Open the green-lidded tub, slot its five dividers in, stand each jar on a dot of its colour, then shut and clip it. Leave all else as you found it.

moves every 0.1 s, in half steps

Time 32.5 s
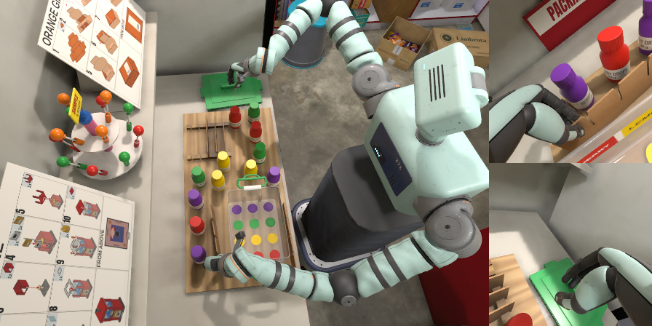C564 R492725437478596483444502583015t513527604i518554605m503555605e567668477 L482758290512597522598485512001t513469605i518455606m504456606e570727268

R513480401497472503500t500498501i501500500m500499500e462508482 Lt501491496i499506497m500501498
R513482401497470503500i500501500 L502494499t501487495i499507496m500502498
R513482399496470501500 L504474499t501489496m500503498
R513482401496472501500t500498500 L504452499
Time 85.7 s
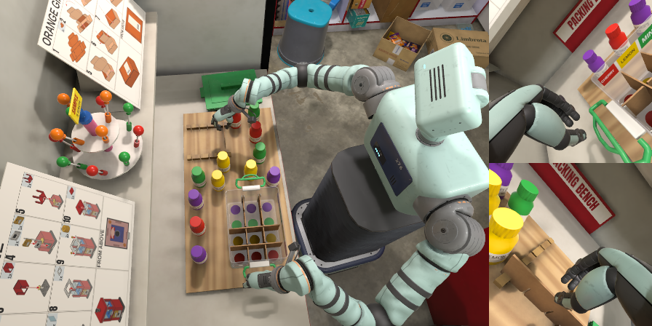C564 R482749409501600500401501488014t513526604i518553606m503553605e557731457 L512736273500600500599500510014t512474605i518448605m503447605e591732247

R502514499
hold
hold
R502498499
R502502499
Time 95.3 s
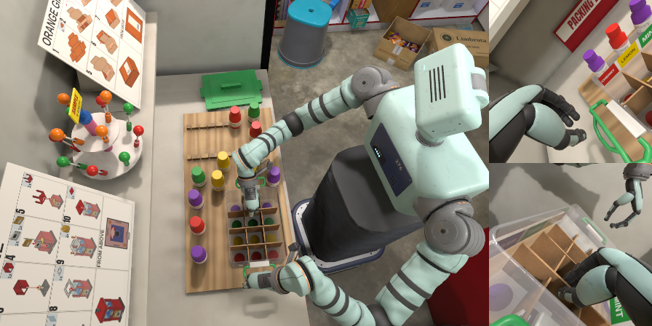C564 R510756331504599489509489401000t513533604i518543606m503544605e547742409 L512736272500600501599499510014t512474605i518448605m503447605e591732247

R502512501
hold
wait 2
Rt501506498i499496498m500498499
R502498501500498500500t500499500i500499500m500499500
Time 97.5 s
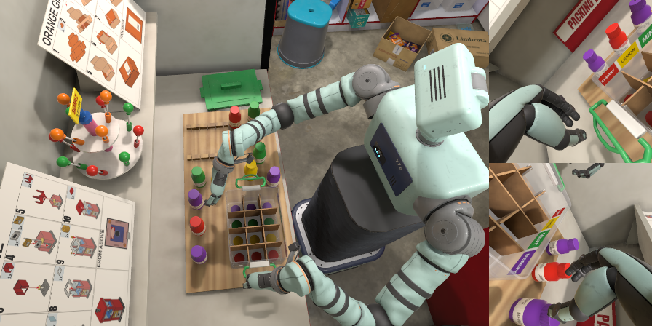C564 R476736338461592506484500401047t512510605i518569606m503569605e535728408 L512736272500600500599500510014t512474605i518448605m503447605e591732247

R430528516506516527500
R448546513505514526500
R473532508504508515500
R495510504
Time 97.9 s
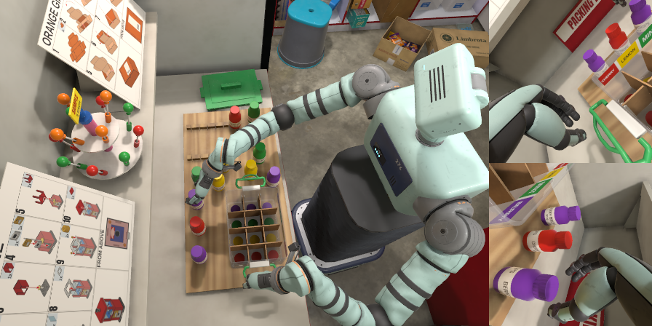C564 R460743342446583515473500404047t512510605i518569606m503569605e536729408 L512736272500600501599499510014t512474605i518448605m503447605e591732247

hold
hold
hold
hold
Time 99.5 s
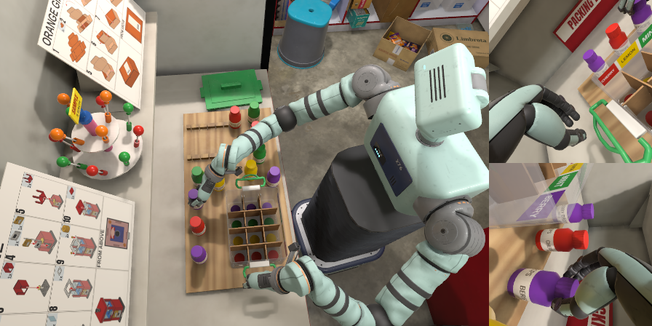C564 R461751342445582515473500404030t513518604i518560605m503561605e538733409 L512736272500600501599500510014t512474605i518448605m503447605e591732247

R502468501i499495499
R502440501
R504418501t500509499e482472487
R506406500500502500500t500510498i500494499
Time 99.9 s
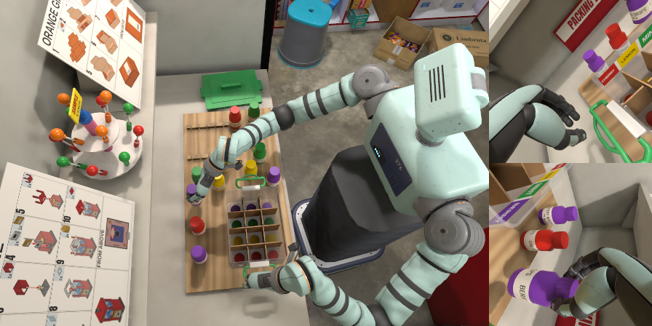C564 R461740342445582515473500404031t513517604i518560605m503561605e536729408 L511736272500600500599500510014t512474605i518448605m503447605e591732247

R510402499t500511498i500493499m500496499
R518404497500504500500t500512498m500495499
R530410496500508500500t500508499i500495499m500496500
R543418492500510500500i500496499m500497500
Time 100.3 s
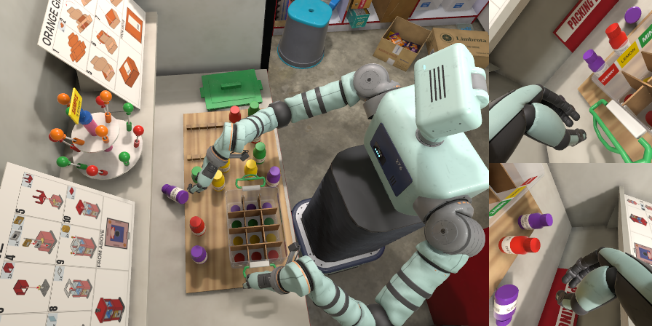C564 R465719341446582517470500405014t513528603i518553604m503556604e531721405 L512736272500600501599500510014t512474605i518448605m503447605e591732247

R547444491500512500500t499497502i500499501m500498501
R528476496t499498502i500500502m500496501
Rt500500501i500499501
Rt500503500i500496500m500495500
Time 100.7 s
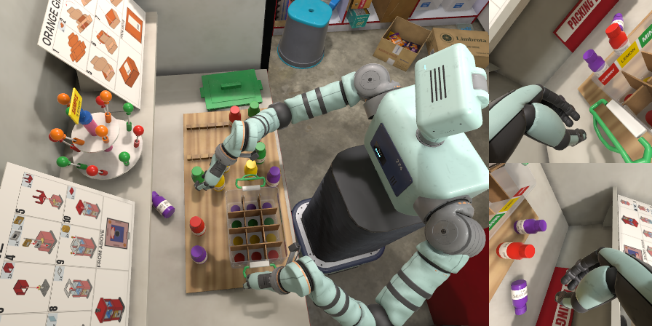C564 R471713340447582520465500406011t513528604i518551605m503552606e531719403 L512736272500600501599500510014t512474605i518448605m503447605e591732247

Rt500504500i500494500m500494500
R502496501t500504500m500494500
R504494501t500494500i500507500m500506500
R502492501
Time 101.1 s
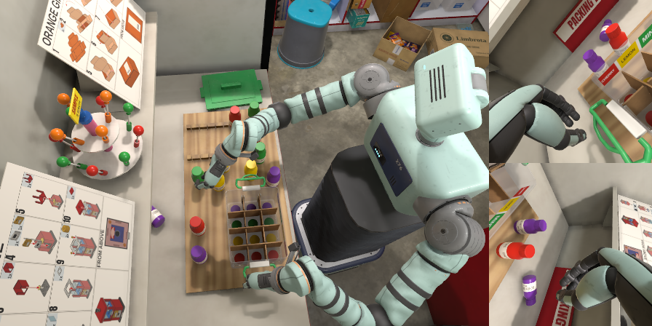C564 R471712340447582520465500406005t513530604i518548606m503548606e531719403 L512736272500600501599500510014t512474605i518448605m503447605e591732247

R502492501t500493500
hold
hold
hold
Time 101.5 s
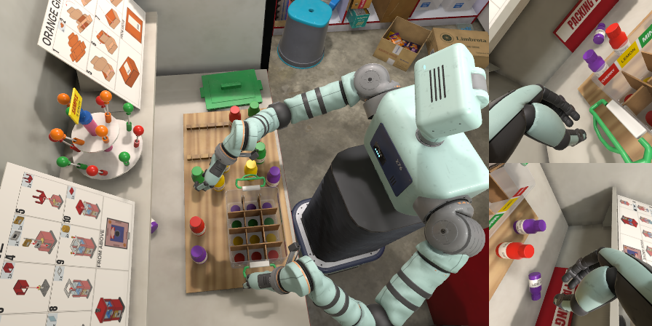C564 R471712340447582520465500406019t513523604i518555605m503555606e531719402 L512736272500600501599500510014t512474605i518448605m503447605e591732247

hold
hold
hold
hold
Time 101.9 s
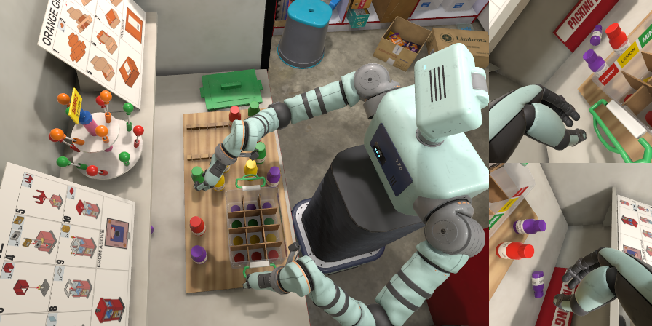C564 R471712340447582520465500406019t513523604i518555605m503555606e531719402 L512736272500600501599500510014t512474605i518448605m503447605e591732247

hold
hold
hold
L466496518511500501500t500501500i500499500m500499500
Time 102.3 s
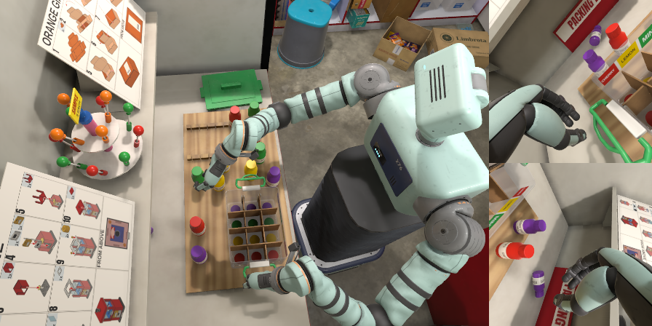C564 R471712340447582520465500406019t513523604i518555605m503555606e531719402 L510736273500600502599500510014t512474605i518448605m503447605e591732247

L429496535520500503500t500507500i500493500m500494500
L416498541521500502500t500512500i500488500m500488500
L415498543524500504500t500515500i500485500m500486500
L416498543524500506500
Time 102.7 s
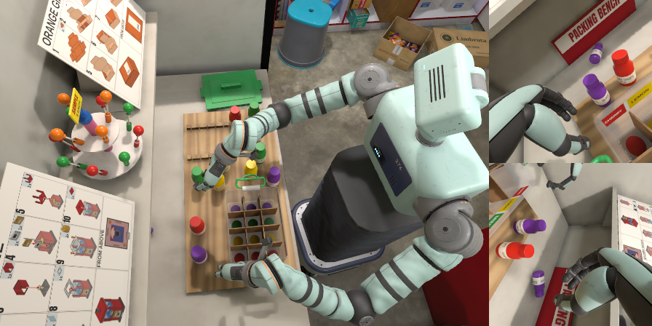C564 R471712340447582520465500406019t513523604i518555605m503555606e531719402 L491736282499598520599499510039t512486605i518434605m503434605e579729256

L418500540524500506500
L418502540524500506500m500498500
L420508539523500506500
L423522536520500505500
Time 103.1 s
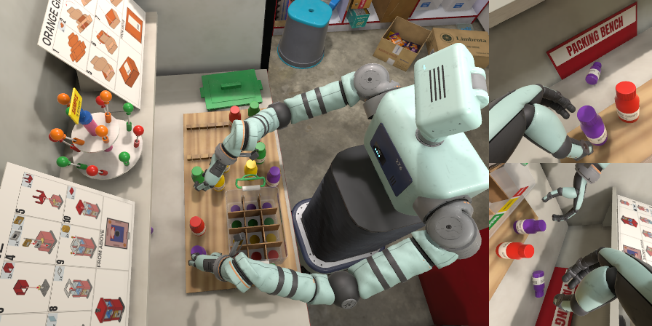C564 R471712340447582520465500406019t513523604i518555605m503555606e531719402 L475738290498594535600499509046t512490605i518431605m503431605e568722267

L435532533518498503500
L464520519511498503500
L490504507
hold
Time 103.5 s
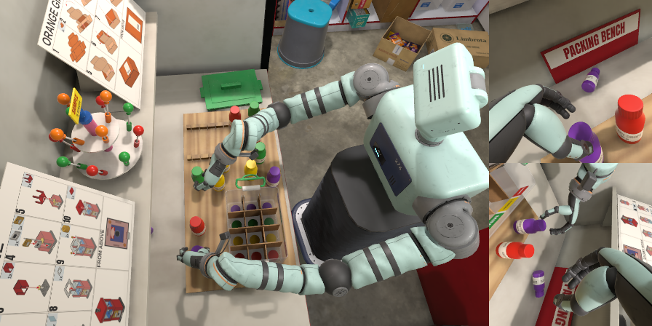C564 R471712340447582520465500406019t513523604i518555605m503555606e531719402 L465743295497590543600499510047t512490605i518431605m503431605e563718274

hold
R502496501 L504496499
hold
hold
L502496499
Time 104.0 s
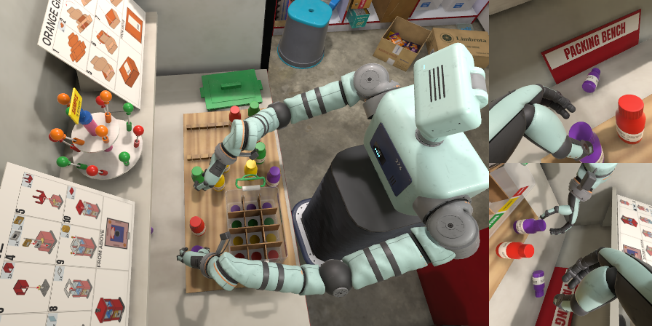C564 R471712340447582520465500406019t513523604i518555605m503555606e531719403 L465742295496590543600500510047t512490605i518431605m503431605e563718274

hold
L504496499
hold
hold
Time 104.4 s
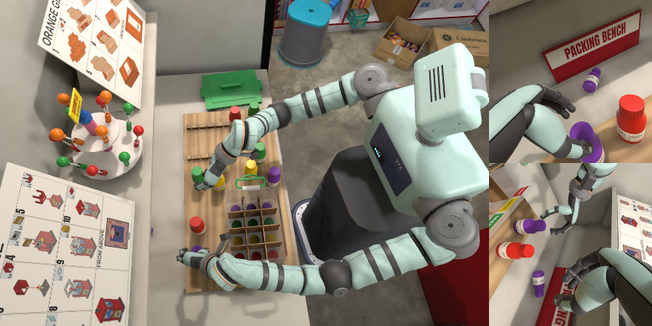C564 R471712340447582520465500406019t513523604i518555605m503555606e531719403 L465742295496590543600500510047t512490605i518431605m503431605e563718274

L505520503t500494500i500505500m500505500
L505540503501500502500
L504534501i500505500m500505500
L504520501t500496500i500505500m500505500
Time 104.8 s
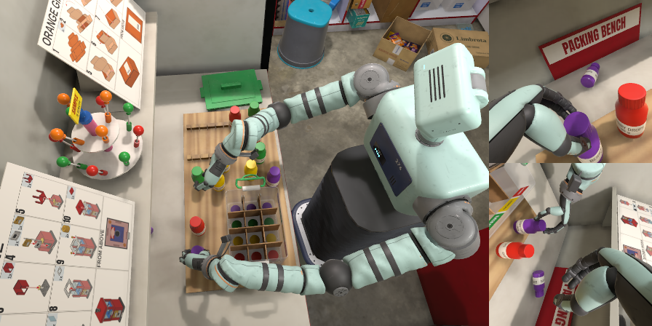C564 R471712340447582520465500406019t513523604i518555605m503555606e531719403 L466750295495590543600500510036t512485605i518436605m503436605e564720274

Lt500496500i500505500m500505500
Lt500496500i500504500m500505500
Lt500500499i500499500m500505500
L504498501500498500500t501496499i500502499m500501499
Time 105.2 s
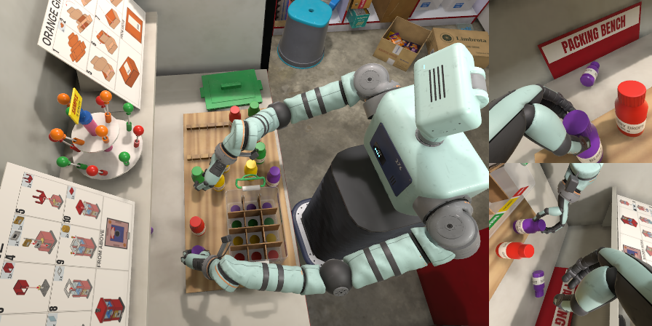C564 R471712340447582520465500406019t513523604i518555605m503555606e531719403 L466750295495590543599500510032t512485605i518438605m503441606e564721274

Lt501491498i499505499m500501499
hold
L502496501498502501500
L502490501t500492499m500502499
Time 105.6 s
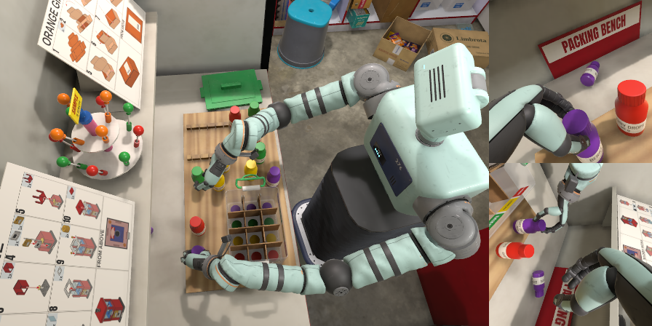C564 R471712340447582520465500406019t513523604i518555605m503555606e531719403 L466750295495590543600500510031t513483604i517439605m503440605e564721274

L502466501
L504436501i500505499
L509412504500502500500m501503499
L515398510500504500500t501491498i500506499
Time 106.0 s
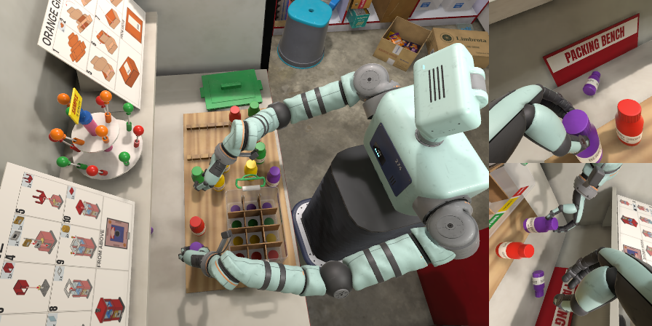C564 R471712340447582520465500406019t513523604i518555605m503555606e531719403 L466739295495590543600501509031t512483604i517439605m503440605e563718273

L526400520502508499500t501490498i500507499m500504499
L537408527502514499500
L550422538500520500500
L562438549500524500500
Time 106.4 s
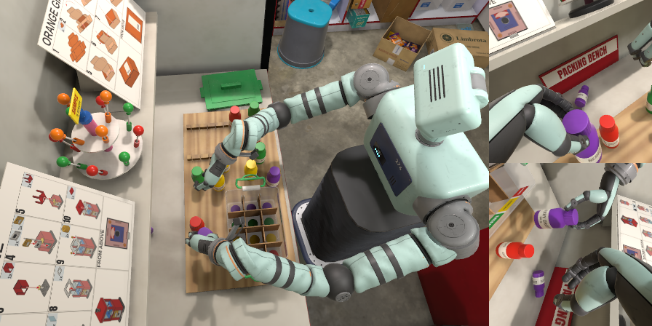C564 R471712340447582520465500406019t513523604i518555605m503555606e531719403 L476718302500590543600501497030t512483604i518439605m503440605e562714271

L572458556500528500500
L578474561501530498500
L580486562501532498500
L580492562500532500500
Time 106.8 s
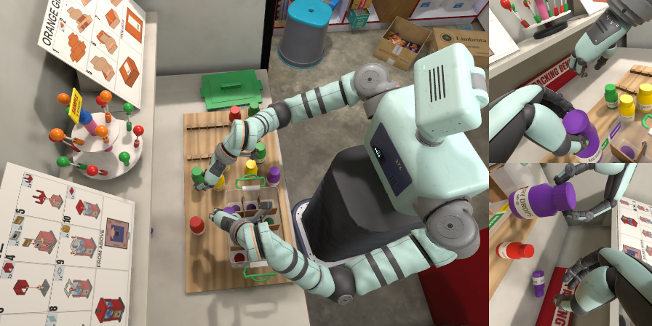C564 R471712340447582520465500406019t513523604i518555605m503555606e531719403 L493713316510590542597501475030t512483604i518439605m503440605e565718269

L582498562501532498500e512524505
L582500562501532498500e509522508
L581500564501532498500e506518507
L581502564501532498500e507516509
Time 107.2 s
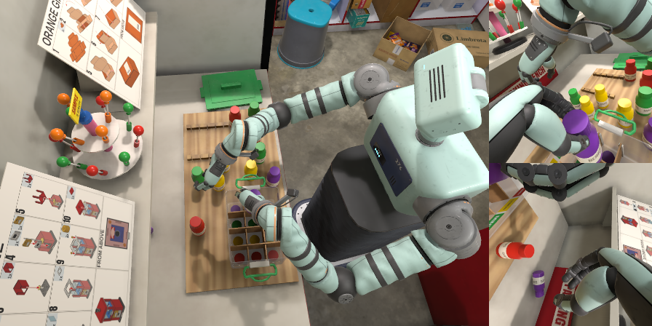C564 R471712340447582520465500406019t513523604i518555605m503555606e531719402 L511713329519590538588501453030t512482604i518439605m503440605e567723270

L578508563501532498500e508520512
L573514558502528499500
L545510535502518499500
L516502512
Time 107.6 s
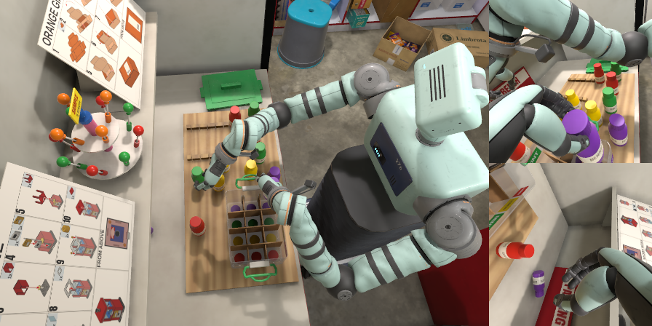C564 R471712340447582520465500406019t513523604i518555605m503555606e531719402 L523716339525590535580501439030t512482604i518439605m503440605e569727272

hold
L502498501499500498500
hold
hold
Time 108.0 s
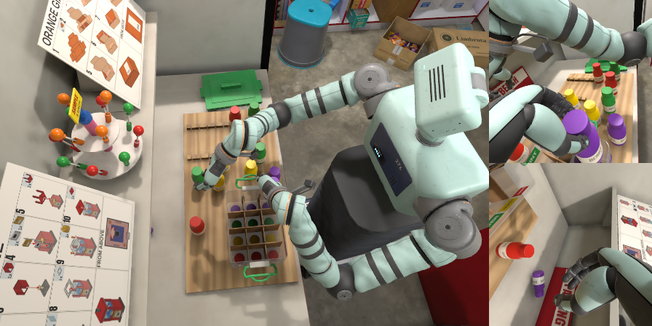C564 R471712340447582520465500406019t513523604i518555605m503555606e531719402 L523716339526590535580500439030t512482604i518439605m503440605e569726272

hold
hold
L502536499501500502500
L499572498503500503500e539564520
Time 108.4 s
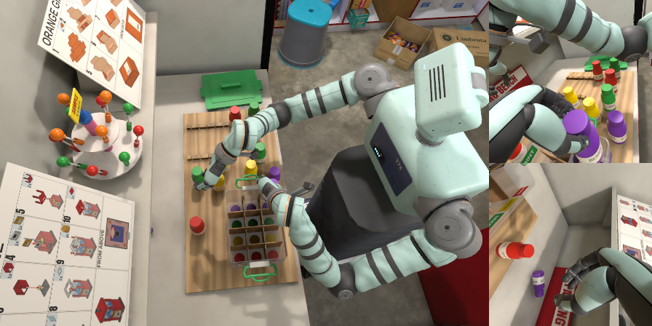C564 R471712340447582520465500406019t513523604i518555605m503555606e531719403 L522722339526590535579501439030t512482604i518439605m503440605e570729272

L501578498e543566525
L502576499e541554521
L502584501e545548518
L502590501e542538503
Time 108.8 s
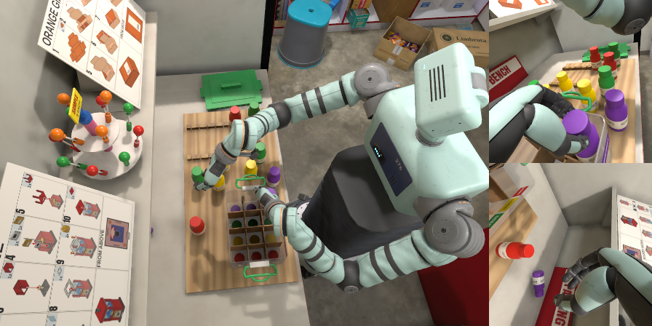C564 R471712340447582520465500406019t513523604i518555605m503555606e531719403 L522741339525590536579502439030t512482604i518439605m503440605e580742277

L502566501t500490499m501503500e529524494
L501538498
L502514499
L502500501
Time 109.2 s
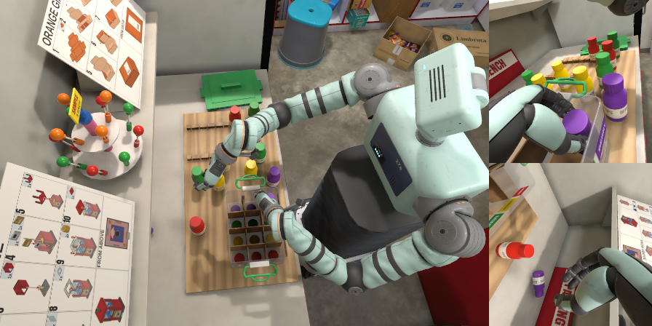C564 R471712340447582520465500406019t513523604i518555605m503555606e531719402 L522749339525590536579502439030t512482605i518439605m504440605e585746277

hold
L502498499
R504500505499500498500t500497500i500503500m500503500 Lt500492498i500505499m500502499
R519510532492502488500t500492500i500508500m500508500 Lt500497500i500502500m500501500
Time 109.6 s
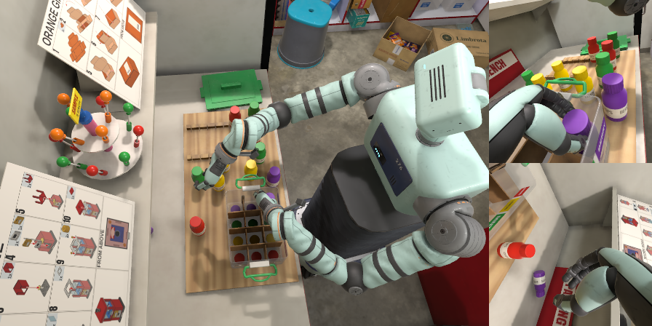C564 R472712341448584519465499406022t513522604i518557605m503557606e531719403 L522749339525590536579502439030t512482605i518439605m504440605e585746277

R533520559487504475500t500487500i500513500m500513500 Lt500501500i500499500m500499500
R539524572485506469500 Lt500502500i500499500m500499500
R540526576485506469500 L502492499t500502500i500498500m500498500
R540526574485506469500 L501460487497498503500t500502500i500498500m500497500
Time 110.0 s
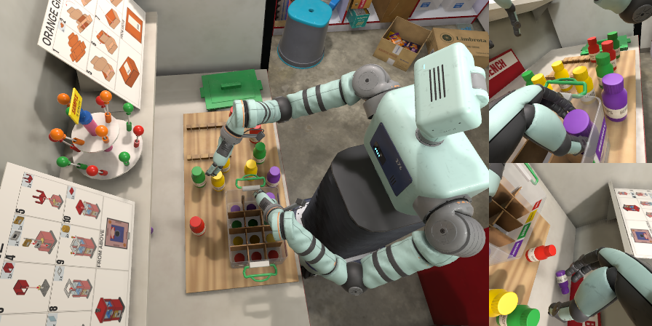C564 R480719357469594510461496408045t513511604i518568606m503568606e534726414 L522748338525590536580502440035t512485605i518437605m504438605e585746276

R539526572484506467500 L498428470495496504500t500503500i500497500m500496500
R541526571486506466500 L494434443491494505500t500503500
R542526573486506466500 L491458424486492508500t500502500i500499500e493468454
R540528574484504467500 L489478412484490509500e506480457
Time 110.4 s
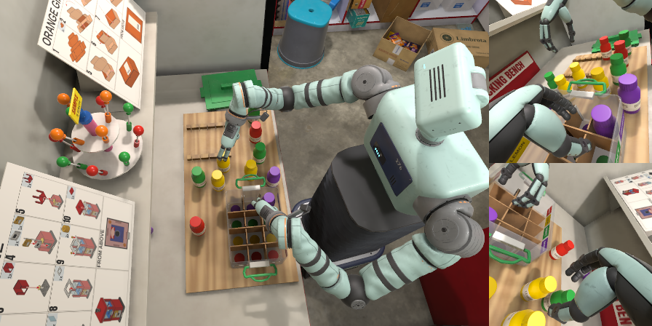C564 R490726373493600499456496410046t513510604i518569605m503569606e540731429 L520736324518594529583501444040t512487605i518435605m504435605e581738267

R540528574484504467500 L488490408483490507500e513484457
R542528573484506467500 L488496408483490507500t501500500e515486458
R540528574484506467500 L488496408484490509500i499500500e518488462
R540530574485506469500 L488498408484490509500e519490465
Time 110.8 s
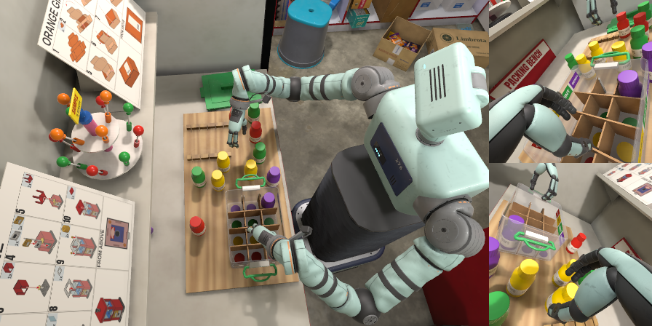C564 R499732389516598487451496413046t513510604i518569605m503569606e549735443 L517736303510598518587500451040t513487605i518434605m504434605e585735257

R541530571487504468500 L488498408482490509500e518490468
R541530571486504466500 L488496408482490509500e517490472
R540530574484506467500 L488496408484488509500e516492477
R540530574485506469500 L488498408484488509500e515492479
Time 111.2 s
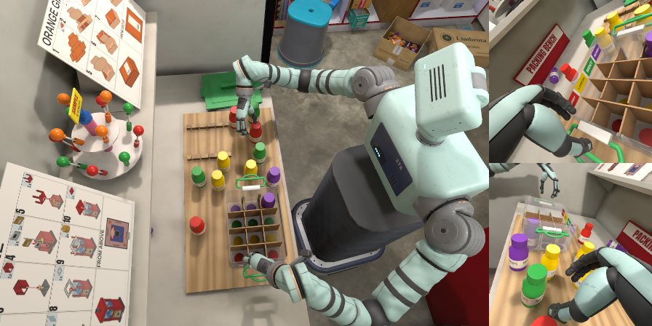C564 R507739403536590476447498415046t513510604i518569605m503569606e561737455 L514736285504600508590500457040t513487605i517434605m504434605e589733250

R538528566487504470500 L489498416483490507500e512494482
R524514539493502481500 L494496450489494505500
R508502512 L499498484
hold
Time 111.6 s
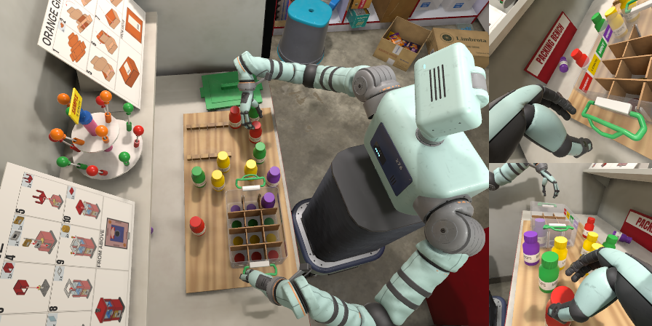C564 R512743412547582469446500416046t513510604i518569605m503569606e568736461 L512736272500600500592500462040t513487605i517434605m504434605e591733248

hold
hold
hold
R503496497
R505498496 L502498501
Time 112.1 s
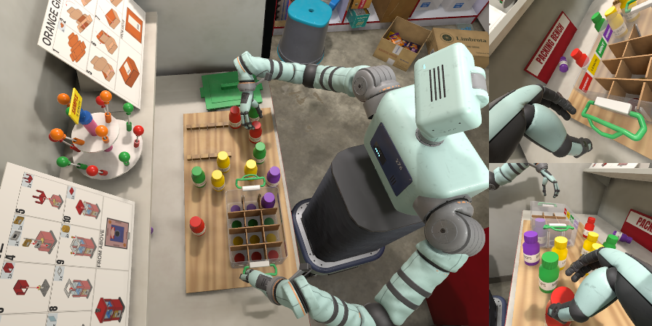C564 R512742412547583469446500416046t513510604i518569605m503569606e568736461 L512736273500600500592500462040t513487605i517434605m504434605e591733248

R503498497
hold
hold
hold
R502520501t500506500i500495500m500495500
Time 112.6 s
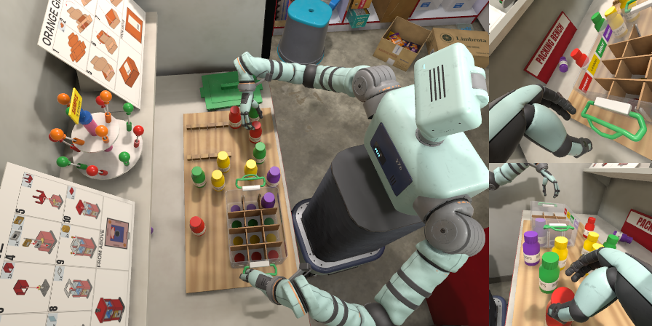C564 R513743411547583469446500416046t513510604i518569605m503569606e568736461 L512736273500600500592500462040t513487605i517434605m504434605e591733248

R501540502e509526479
R501534502i500495500m500494500e506522477
R502518499t500504500i500495500m500494500
R502508499t500504500i500494500m500494500
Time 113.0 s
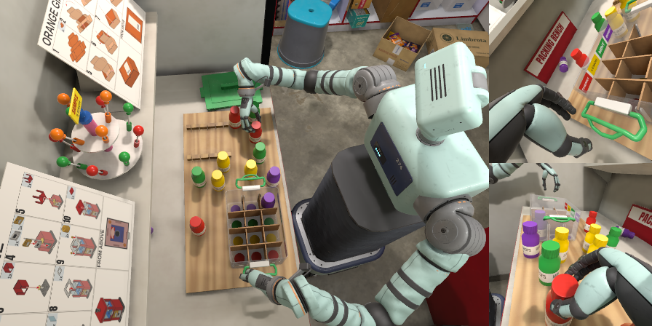C564 R512750412548582469446500416033t513516604i518562606m503561606e570740457 L512736273500600500592500462040t513487605i517434605m504434605e592732248

R502500499500498500500i500494500m500494500
Rt500501500i500499500m500499500
Rt500506499i500497499m500498499
Rt500510498i500495498m500497498
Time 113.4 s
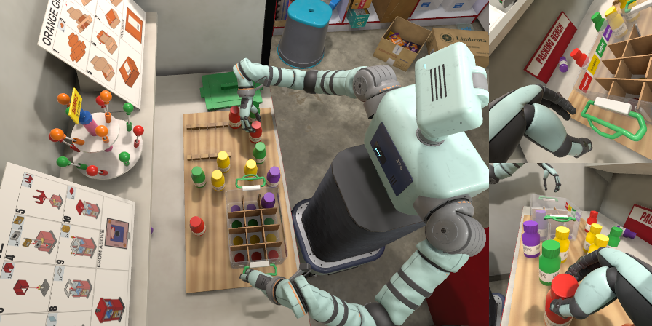C564 R512750412548582470446500416032t513516604i518560605m503560606e569740457 L512736273500600500592500462040t513487605i517434605m504434605e592732248

Rt500512498i500493498
Rt500512498i500493499m500495499
R502492499
R502464499
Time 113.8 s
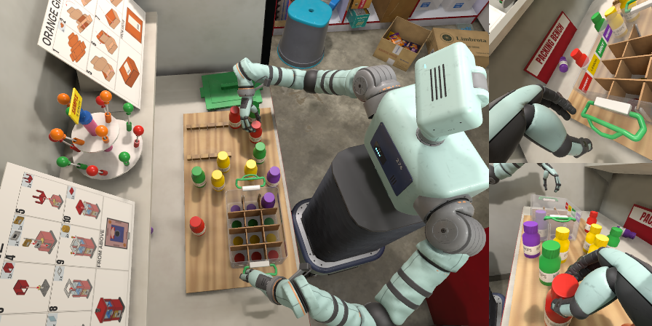C564 R512749412548582470446500416030t513517604i518560606m503560606e569740458 L512736273500600500592500462040t513487605i517434605m504434605e592732248

R503430497t501511498
R504406493500502500500e474456524
R505396482e466452520
R507398465e462452513
